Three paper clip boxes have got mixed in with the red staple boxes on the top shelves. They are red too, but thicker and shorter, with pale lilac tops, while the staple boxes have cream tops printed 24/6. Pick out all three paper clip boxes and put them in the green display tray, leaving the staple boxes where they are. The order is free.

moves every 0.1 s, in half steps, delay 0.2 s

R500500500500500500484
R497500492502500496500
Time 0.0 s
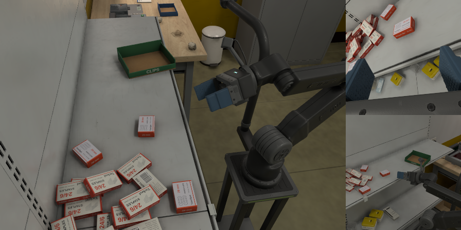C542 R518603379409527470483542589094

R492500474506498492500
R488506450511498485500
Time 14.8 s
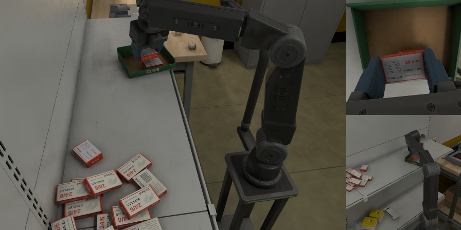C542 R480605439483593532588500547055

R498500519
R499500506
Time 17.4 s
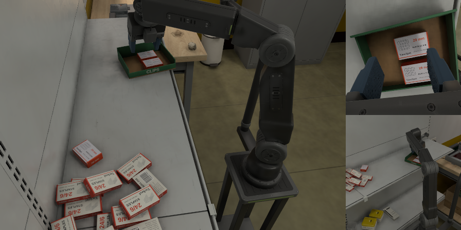C542 R477601435484594530595507529067

R472498384470546517500
R472502384466550515500
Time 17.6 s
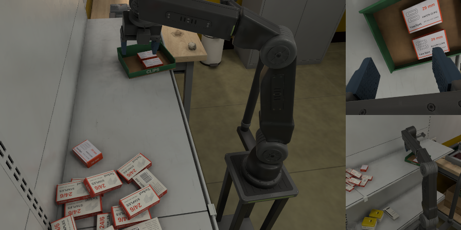C542 R474599424482595524598515515077

R471508381465552514500
R471510381463552514500
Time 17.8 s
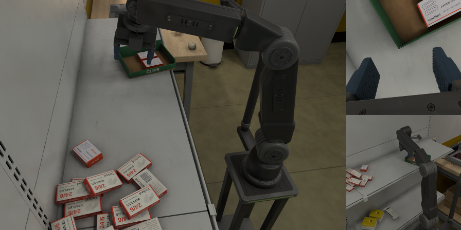C542 R471599411480596517598521497077

R471512381463552509500
R471514383464552507500
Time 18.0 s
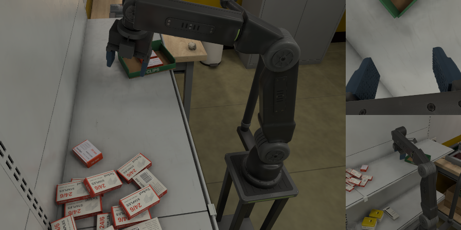C542 R469600399477597509594524476077

R471518383464550506500
R472518384464546506500
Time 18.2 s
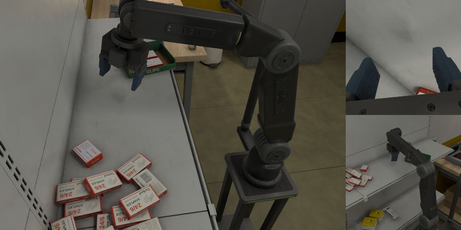C542 R466601387475597501587523456077

R472518384466542502500
R473518388469538501500
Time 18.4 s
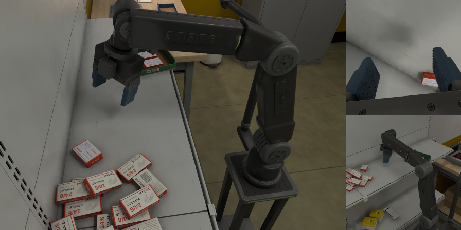C542 R463603375473596494577518439077

R476518400474532499500
R481516418480524500500
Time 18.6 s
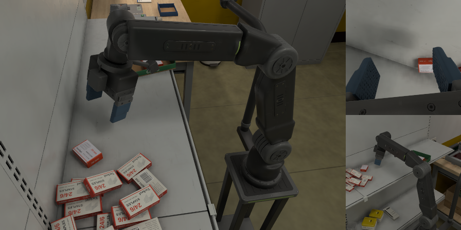C542 R460604363471595487567510427077

R485510442487514500500
R492506465494506499500
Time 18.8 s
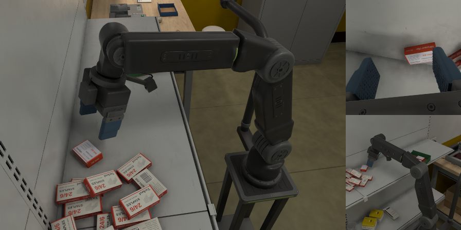C542 R458606353470594482559504419077

R496502485498502499500
hold
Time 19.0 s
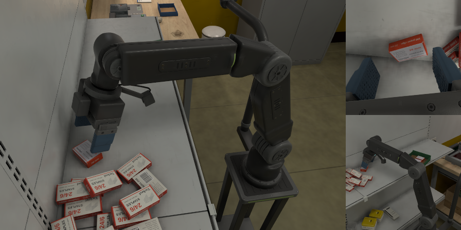C542 R457607348469593480555501417077

hold
hold
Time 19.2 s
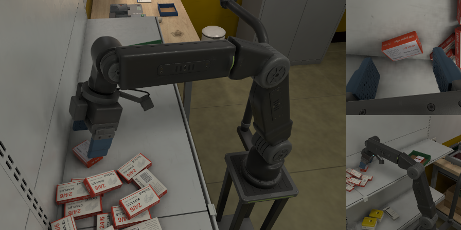C542 R456607347469593480555500416077

R494508495
R486516491
R488528492
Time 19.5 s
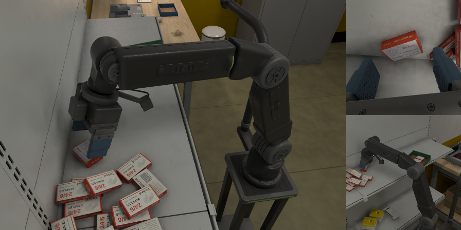C542 R456607347469593480555500416077

R493534497499498502500
R496530498
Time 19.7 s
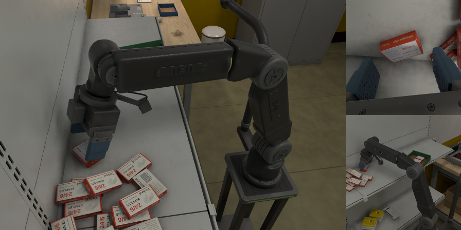C542 R455609345469593480555500416077

R500518500500500500460
R500510500500500500460
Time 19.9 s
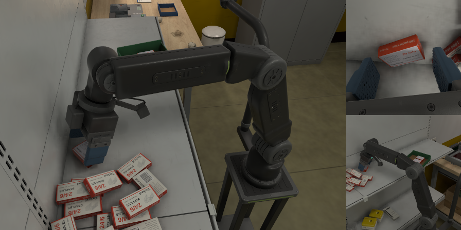C542 R454613345469593479555500417077

R500504500500500500460
R500502500
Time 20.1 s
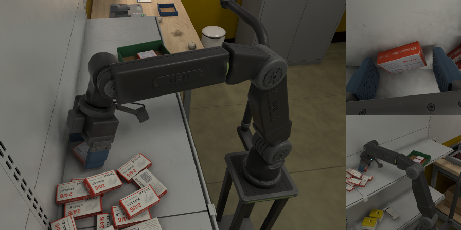C542 R454615345469593480555500417077

hold
R500500500500500500460
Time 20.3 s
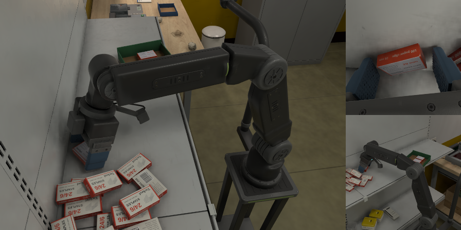C542 R454615345469593479555500417073

R500500500500500500490
R500500500500500500490
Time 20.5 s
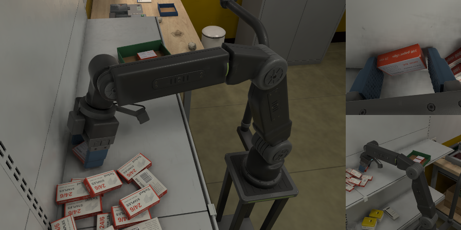C542 R454615345469593479555500417056

R500500500500500500490
R500500500500500500490
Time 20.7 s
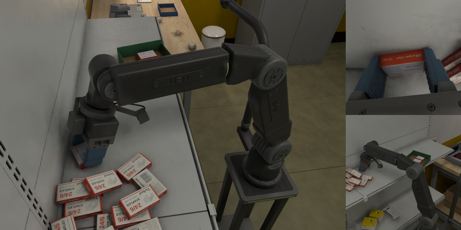C542 R454615345469593479555500417055

hold
hold
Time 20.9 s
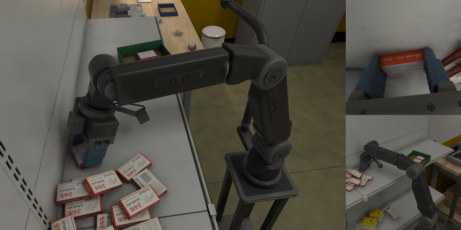C542 R454615345469593479555500417055

hold
hold
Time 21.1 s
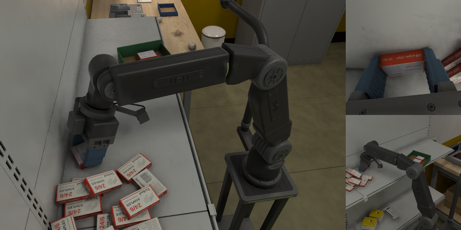C542 R454615345469593479555500417055

R501486507
R504472520
R510460551500502500500
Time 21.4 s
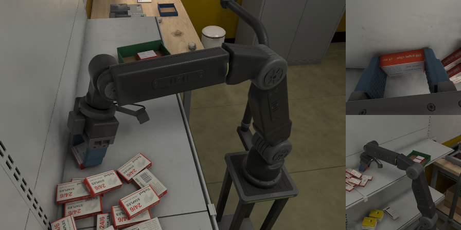C542 R454614346469593479555500417055

R514458579500504500500
R515462595500506500500
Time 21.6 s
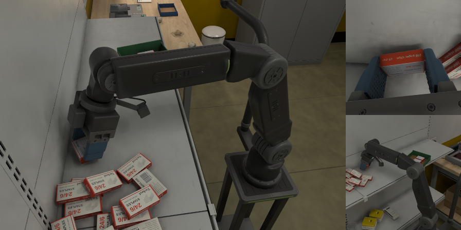C542 R455610350469593480555500416055

R518470599500506500500
R519476601501506498500
